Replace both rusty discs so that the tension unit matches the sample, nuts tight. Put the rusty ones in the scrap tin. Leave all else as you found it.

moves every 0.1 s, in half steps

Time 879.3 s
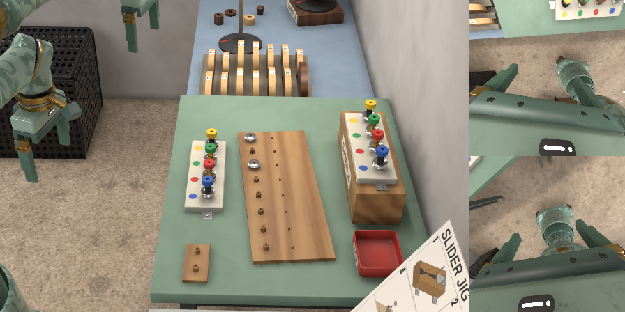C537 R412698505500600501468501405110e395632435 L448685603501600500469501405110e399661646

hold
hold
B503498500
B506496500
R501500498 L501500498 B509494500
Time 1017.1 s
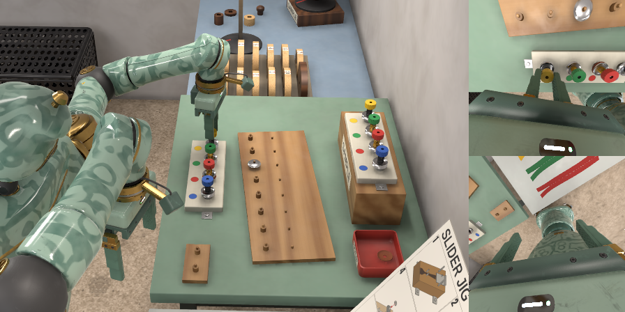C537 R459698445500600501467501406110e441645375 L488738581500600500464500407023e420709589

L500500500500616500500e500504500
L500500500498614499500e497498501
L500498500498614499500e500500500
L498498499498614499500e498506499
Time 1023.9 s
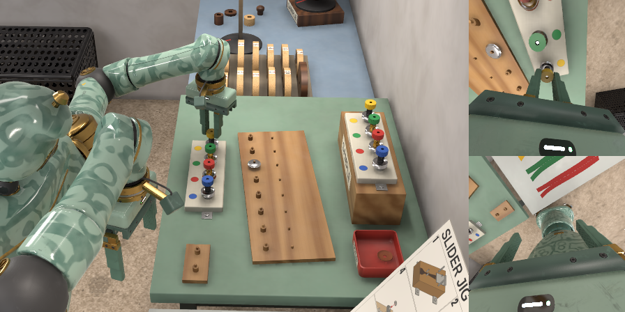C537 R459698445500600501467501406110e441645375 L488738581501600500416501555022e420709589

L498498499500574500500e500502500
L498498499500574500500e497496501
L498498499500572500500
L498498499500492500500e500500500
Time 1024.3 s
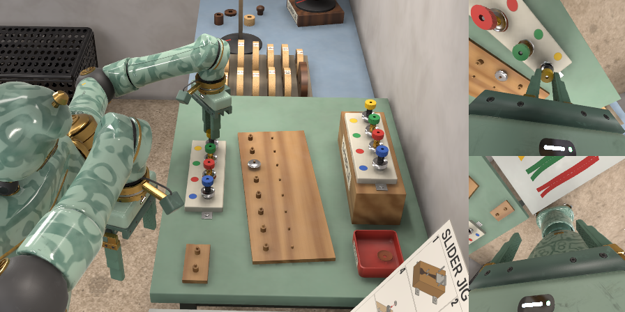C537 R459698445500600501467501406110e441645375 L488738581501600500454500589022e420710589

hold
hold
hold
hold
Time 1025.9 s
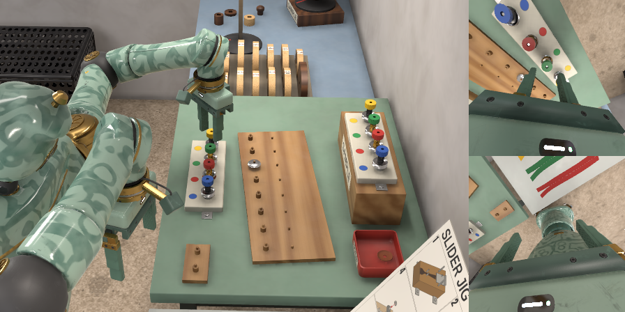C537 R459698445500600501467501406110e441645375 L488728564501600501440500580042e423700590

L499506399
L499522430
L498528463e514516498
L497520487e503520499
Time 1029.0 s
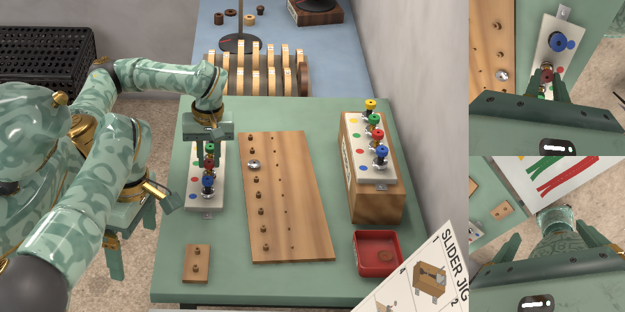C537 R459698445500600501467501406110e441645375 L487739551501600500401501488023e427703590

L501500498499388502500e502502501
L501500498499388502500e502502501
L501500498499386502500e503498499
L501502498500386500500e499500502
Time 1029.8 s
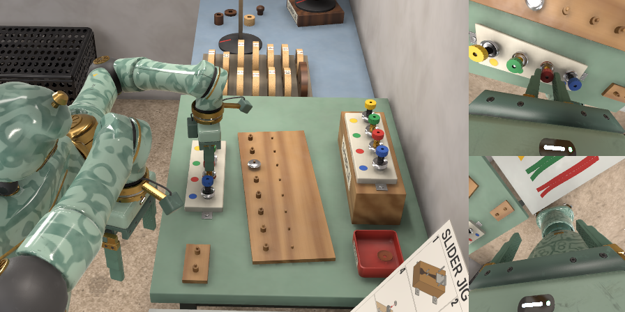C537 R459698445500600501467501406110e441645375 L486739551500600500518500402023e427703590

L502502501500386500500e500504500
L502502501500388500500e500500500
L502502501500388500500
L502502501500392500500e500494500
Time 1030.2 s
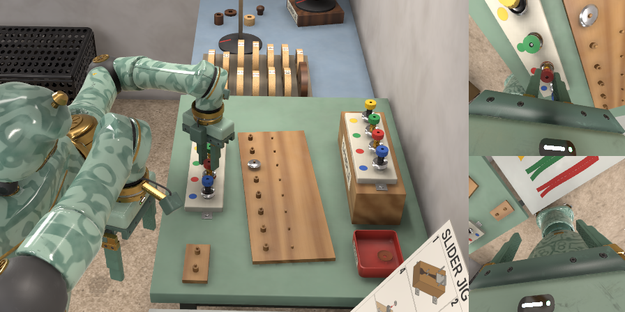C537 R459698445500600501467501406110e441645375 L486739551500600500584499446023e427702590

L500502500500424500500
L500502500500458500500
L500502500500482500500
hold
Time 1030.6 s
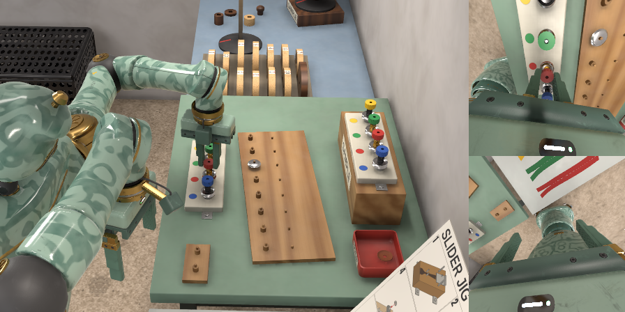C537 R459698445500600501467501406110e441645375 L487739551501600500596499473023e427701590

hold
L500500500500500500500
hold
hold
hold
L500500500500500500500
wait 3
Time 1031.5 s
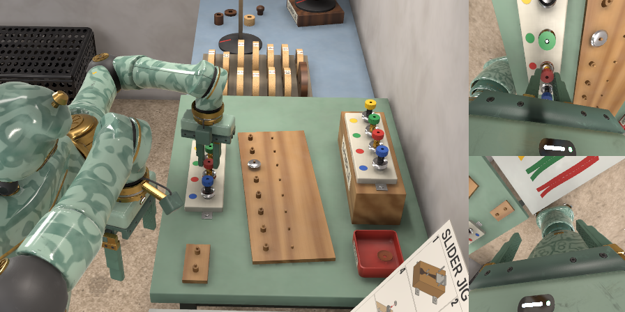C537 R459698445500600501467501406110e441645375 L487739551501600500596499473023e427701590

L500500500500510500510
L500500500500550500500
L500502500500590500500
L500502500500612500500
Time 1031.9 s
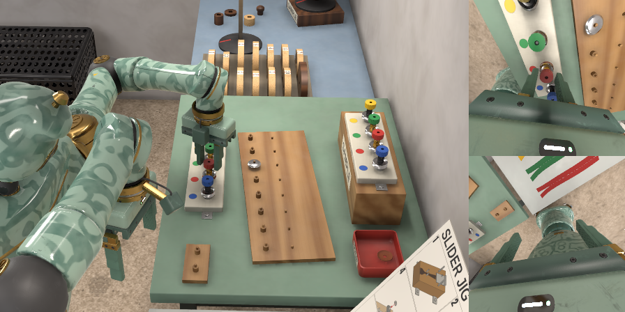C537 R459698445500600501467501406110e441645375 L487739551500600500582499443033e427703590

L500500500500614500500
L498500499500616500500e506528496
L498500499500614500500
L500498500500616500500e505508498
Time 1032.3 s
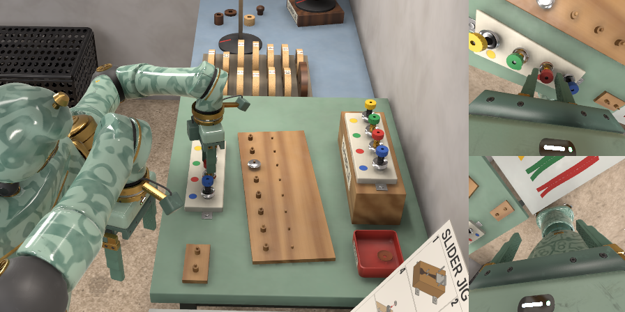C537 R459698445500600501467501406110e441645375 L487739551500600500513500401033e429708589

L500498500500616500500e499494502
L498498499500616500500
L498500499500616500500e500502500
L500500500498614499500e501498498
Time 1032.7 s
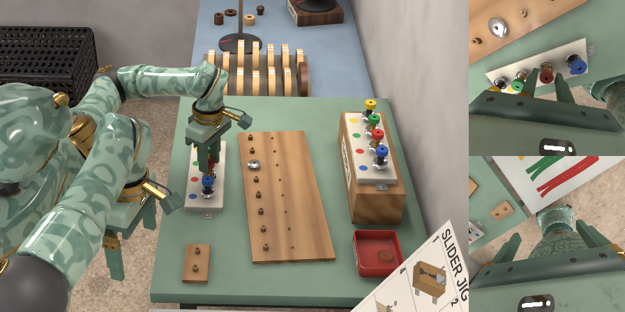C537 R459698445500600501467501406110e441645375 L487739551500600500435500424033e429708589

L497498501498614499500
L500498500500614500500e502502501
L500500500501614498500e500496500
L500500500500616500500e496496503
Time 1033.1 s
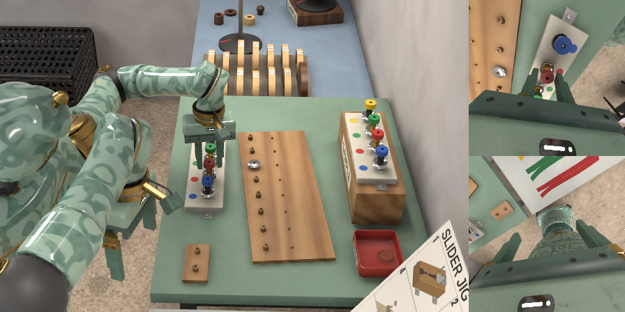C537 R459698445499600501467501406110e441645375 L487739551500600500400500497033e429708589

L497498501500616500500e500498500
L498498499500616500500e499498502
L500498500498616499500e500502500
L500500500498614499500e501504498
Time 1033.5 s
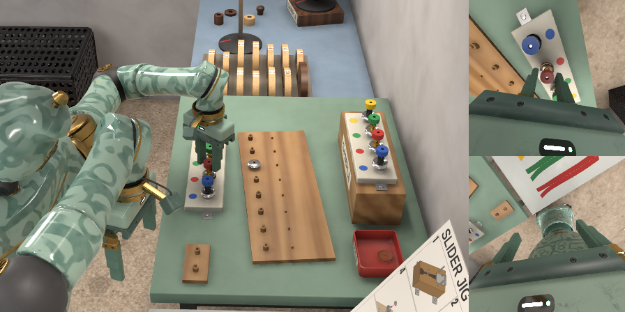C537 R459698445500600501467501406110e441645375 L487739551500600500431500572033e429708589

L500498500499616497500e495498502
L498498499501614498500e496494503
L498500499500614500500
L500498500500616500500e500506500
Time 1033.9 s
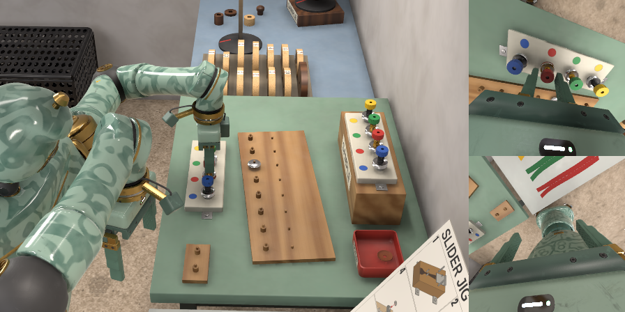C537 R459698445500600501467501406110e441645375 L487739551500600500507500600033e429708589

L499498502498616499500e497496501
L497498501500616500500e500496500
L498500499500610500500e500506500
L501500498498586499500
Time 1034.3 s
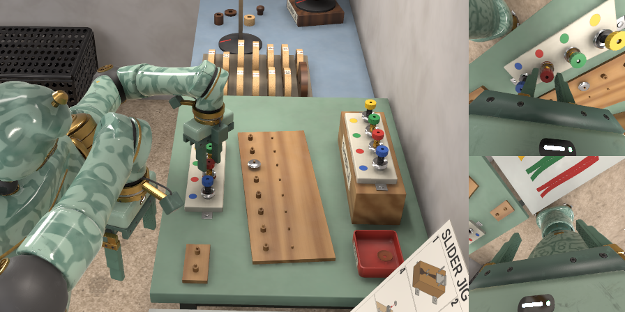C537 R459698445500600501467501406110e441645375 L487738551500600500578500563033e429708589

L500500500498550499476
L500498500500482500500
L497498501502422501500
L499498502502390501500
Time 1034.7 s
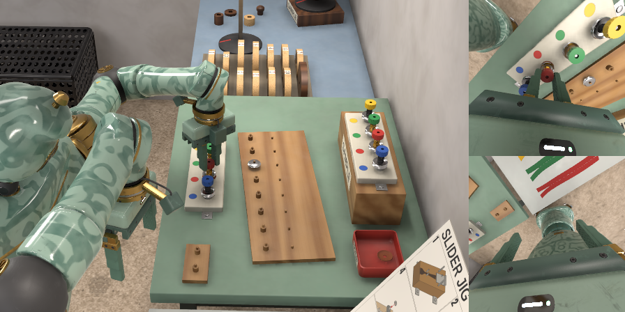C537 R459698445500600501467501406110e441645375 L487739551500600500576500565023e429708589

L497498501502382501500
L497498501502382501500
L497498501502384501500e496484503
L497498501502384501500e503496499
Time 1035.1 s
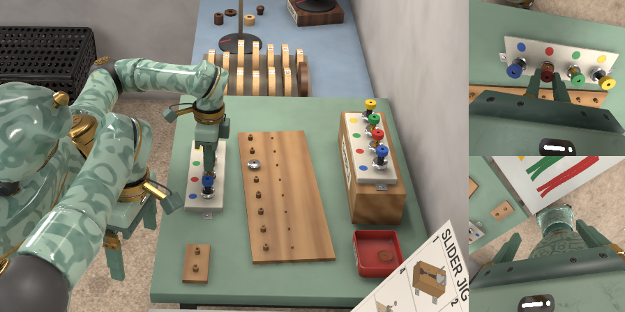C537 R459698445500600501467501406110e441645375 L487739551501600499503501600023e427704590

L496498500502382501500e500498500
L496498498502382501500e499500502
L496498498502384501500e499496502
L496498498499386502500e503492499
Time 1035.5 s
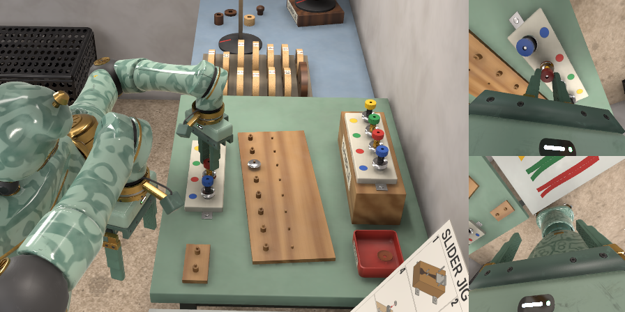C537 R459698446500600501467501406110e441645375 L487739552501600500428501570023e427704590

L497498496499384502500e499496502
L497498496499384502500e502504501
L497498496499384502500
L499498497499384502500e502496501
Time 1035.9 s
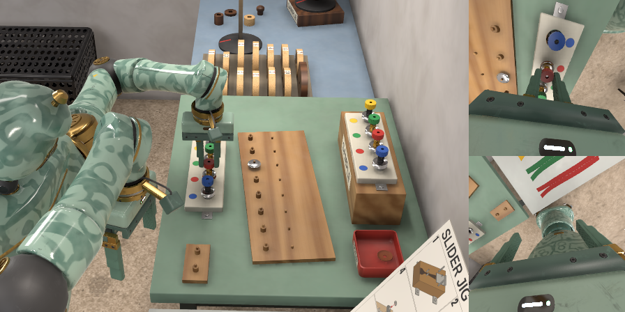C537 R459698446500600501467501406110e441645375 L487739552501600500400501494023e427703590

L499498497499384502500e504504500
L500498496499386502500e504504500
L500498496500384500500e504502500
L502498496500384500500e502500501
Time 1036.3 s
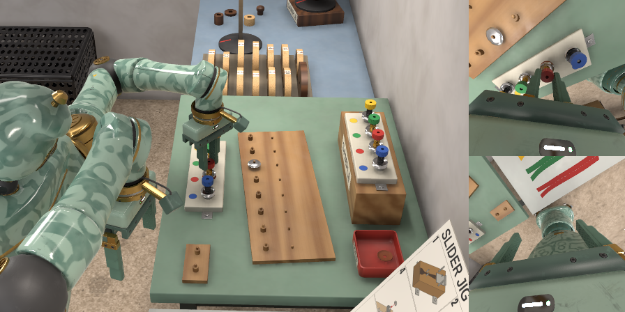C537 R459698446500600501467501406110e441645375 L486739552500600500437501422023e427703590

L501498498500384500500e499500502
L501498498500384500500e503498499
L501498498500384500500e499500502
L501498498500384500500e503500499
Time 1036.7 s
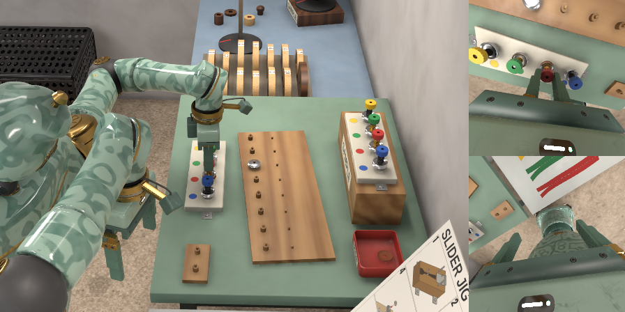C537 R459698445500600501467501406110e441645375 L486739551500600500514500401023e427703590

L503498499501384498500e503496499
L502498501500384500500e500496500
L502498501500390500500
L502498501501422498500
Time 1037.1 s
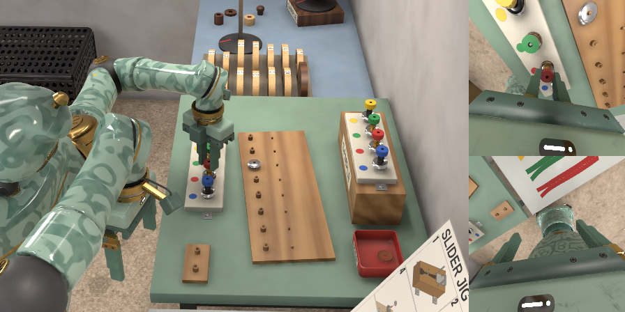C537 R459698445500600501467501406110e441645375 L486739551500600499582500443023e427702590

L499498502503458499500
L499498502502482501500
hold
hold
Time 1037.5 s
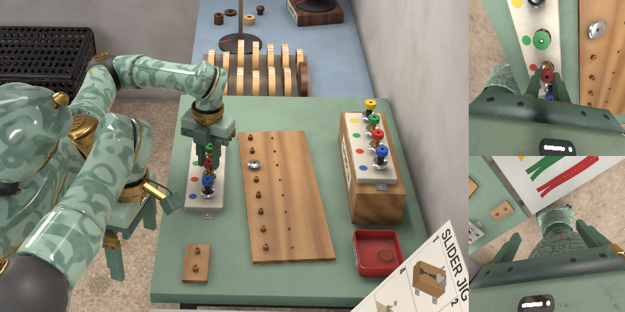C537 R459698445500600501467501406110e441645375 L486739551500600500592500460023e427701590

L499500502500546500510
L499500502500592500500
L500500500500614500500e510528498
L500500500500616500500
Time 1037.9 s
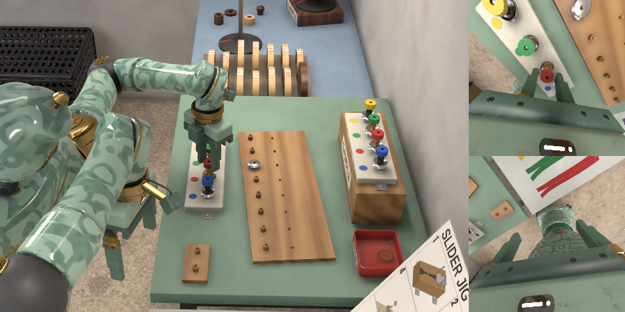C537 R459698446500600501467501406110e441645375 L486739551500600500559499420033e427704590

L500500500500614500500
L498498499500614500500
L498498499500614500500e503508499
L500500500500614500500e503500499
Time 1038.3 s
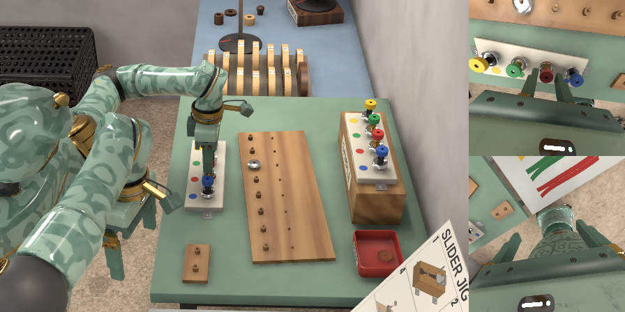C537 R459698445500600501467501406110e441645375 L486739551500600500481500402033e429708589

L500500500500614500500e499498502
L500498500500614500500e499498502
L500498500500614500500
L498498499498614499500e501506498
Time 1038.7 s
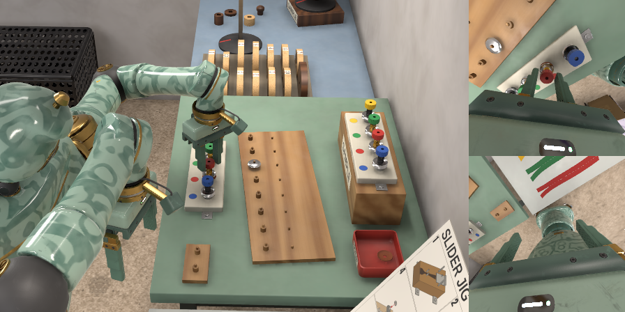C537 R459698445500600501467501406110e441645375 L487738551500600500415500448033e429708589

L498500499498614499500e497498501
L500500500500614500500e499496502
L500500500501614498500e500498500
L500498500499614497500e498500499
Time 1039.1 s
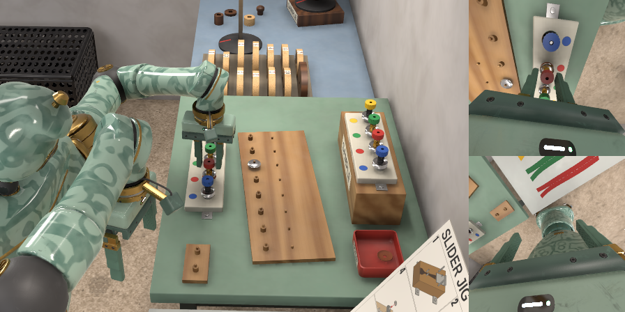C537 R459698445500600501467501406110e441645375 L487739551500600500404500527033e429708589

L497498501500614500500e500502500
L499498502500614500500e499498502
L500500500500616500500e503500499
L500500500498614499500e497502501
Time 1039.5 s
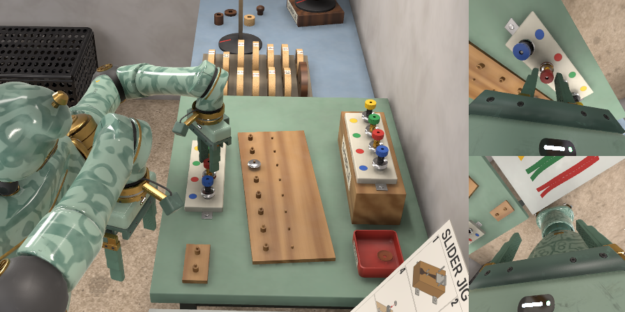C537 R459698445499600501467501406110e441645375 L487739551500600500455500589033e429708589

L500498500498616499500e500498500
L497500501500616500500e500502500
L500498500501616498500e500500500
L498500499498614499500e495500502
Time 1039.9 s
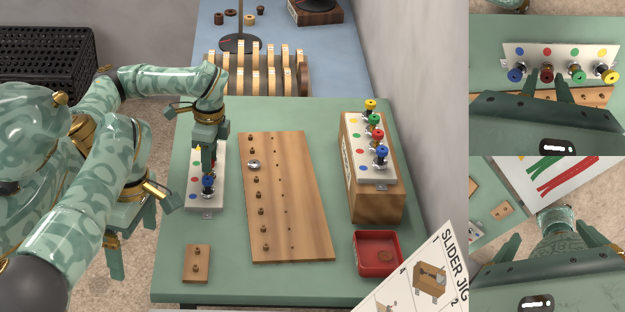C537 R459698445500600501467501406110e441645375 L487739551500600500535500594033e429708589

L500498500498614499500e497498501
L500498500498608499500
L500500500500578500500
L498500499500534500477
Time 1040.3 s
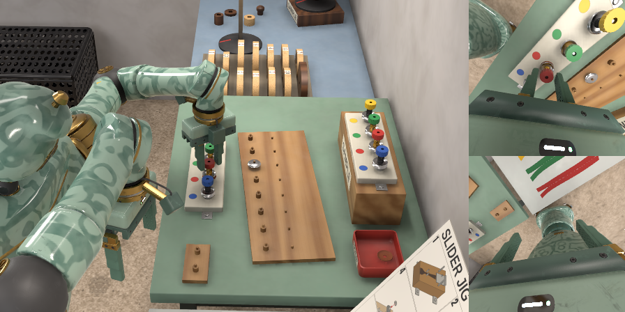C537 R459698445500600501467501406110e441645375 L487739551500600500588500547033e429709589

L497498501500470500500
L499498502500416500500
L499498502502390501500
L499498502502386501500
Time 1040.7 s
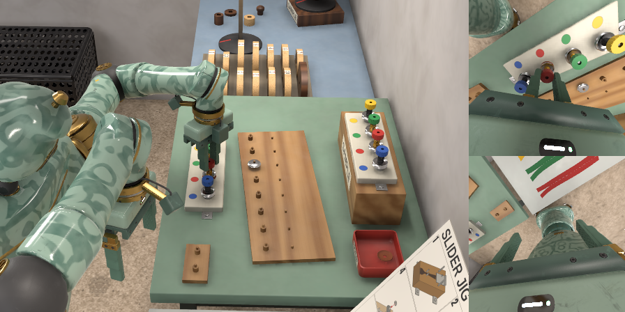C537 R459698445500600501467501406110e441645375 L487739551500600499560500580024e428706590

L499498502502382501500
L497498501502384501500e494484504
L497498501502384501500e503496499
L498498499502384501500e502502501
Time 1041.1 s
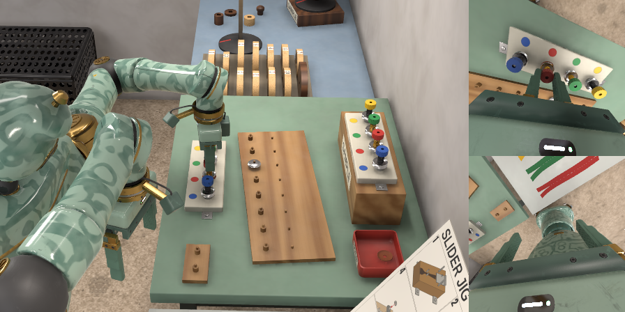C537 R459698445500600501467501406110e441645375 L487739551501600499481501598024e427703590

L498498499502386501500e499498502
L498498499502386501500e502496501
L498498499501386503500e504498500
L498498499501386503500e504498500
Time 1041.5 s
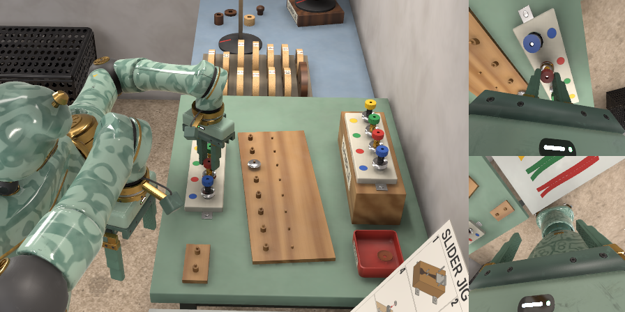C537 R459698446500600501467501406110e441645375 L487739552501600500415501553024e427704590

L498498499500386500500e500496500
L499498497500386500500e502500501
L499498497500384500500e503500499
L499498497500384500500e503496499
